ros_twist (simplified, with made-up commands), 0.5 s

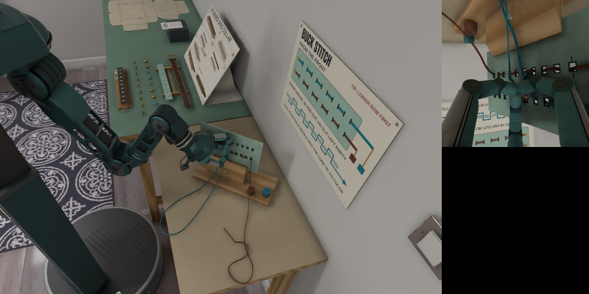R 363 -415 165, 77 -38 -51, 62 62 48, 0, tips 0 -5 137, 10 6 137, -6 4 137. Base. Camera -195 -753 889, 56 37 -74, 59 -81 4

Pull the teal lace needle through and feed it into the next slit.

twist: {linear: {x: -0.015, y: -0.004, z: -0.021}, angular: {x: 0.00, y: 0.00, z: 0.00}}
gripper: {position: 0.000}
thumb: {thumb_x: 0.000, thumb_y: 0.000, thumb_z: 0.000}
index: {index_x: 0.004, index_y: 0.003, index_z: 0.004}
middle: {middle_x: -0.002, middle_y: 0.000, middle_z: 0.002}
cmd_vel: {linear: {x: 0.000, y: 0.000}, angular: {z: 0.000}}
